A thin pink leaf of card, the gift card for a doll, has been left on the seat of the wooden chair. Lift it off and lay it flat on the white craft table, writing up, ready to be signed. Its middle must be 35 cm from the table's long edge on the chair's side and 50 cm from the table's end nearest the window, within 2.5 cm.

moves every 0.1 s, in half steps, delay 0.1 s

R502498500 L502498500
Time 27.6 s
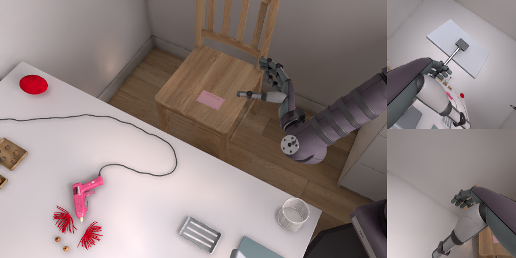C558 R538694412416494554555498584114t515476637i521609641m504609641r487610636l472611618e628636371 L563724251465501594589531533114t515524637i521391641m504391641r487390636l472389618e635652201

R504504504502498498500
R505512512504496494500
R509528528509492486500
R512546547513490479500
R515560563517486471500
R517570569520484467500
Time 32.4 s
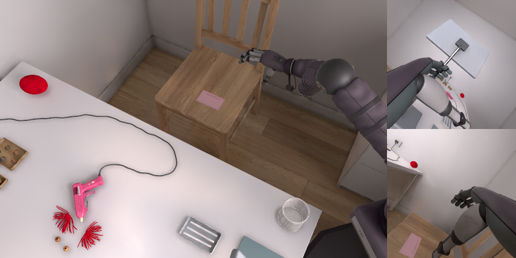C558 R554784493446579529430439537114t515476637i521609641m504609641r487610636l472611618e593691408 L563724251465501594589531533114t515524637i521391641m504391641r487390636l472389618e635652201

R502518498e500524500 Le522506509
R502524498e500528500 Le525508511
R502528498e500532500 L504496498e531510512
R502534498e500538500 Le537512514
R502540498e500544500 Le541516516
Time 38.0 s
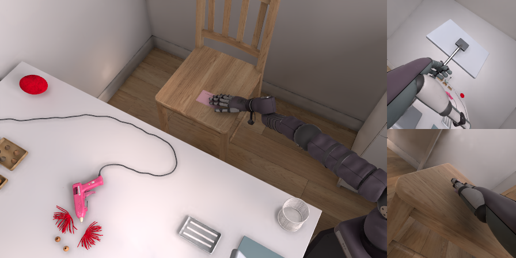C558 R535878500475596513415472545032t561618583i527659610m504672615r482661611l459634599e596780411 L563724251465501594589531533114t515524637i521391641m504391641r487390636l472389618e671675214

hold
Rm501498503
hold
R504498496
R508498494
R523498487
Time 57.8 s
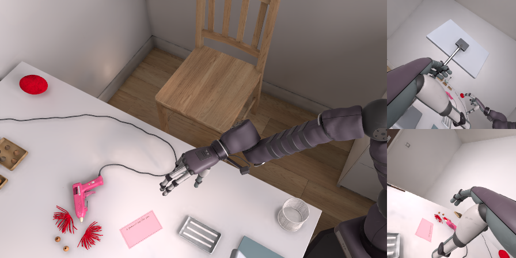C558 R485753355444577468433436463114t516475637i524609640m507610641r491532570l478532562e610681367 L563724251465501594589531533114t515524637i521391641m504391641r487390636l472389618e671675214

hold
hold
hold
hold
hold
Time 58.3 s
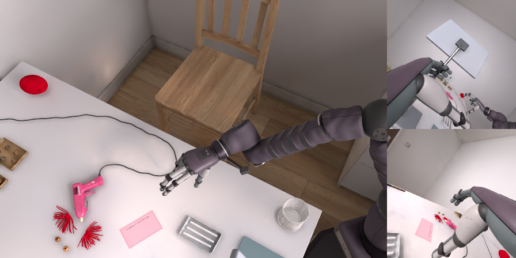C558 R485753355444577468433436463114t516475637i524609640m507610641r491532570l478532562e610681367 L563724251465501594589531533114t515524637i521391641m504391641r487390636l472389618e671675214

done
